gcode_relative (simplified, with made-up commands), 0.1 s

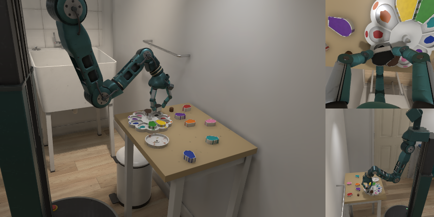R 450 115 863, 1 1 -100, -98 20 -1, 42, tips 0 -24 153, 33 19 152, -22 12 153. Base. Camera 127 -958 1344, 28 87 -41, 96 -28 7

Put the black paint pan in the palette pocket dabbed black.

G91 G1 X-0.1 Y-0.1 Z-0.8 A0.0 B0.0 C0.0 S26.8
